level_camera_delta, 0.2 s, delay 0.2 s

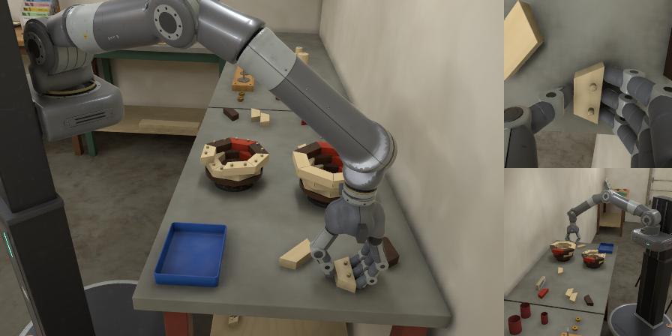R 209 584 618, 0 100 0, 100 0 -1, 33, tips 0 -30 176, 30 26 178, 0 26 178, -30 26 178. Base. Camera 610, 1 49 87, 100 -3 0

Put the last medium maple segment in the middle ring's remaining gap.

R499494501500500500481t500521493i500489496m500489496r500489496 B500500500
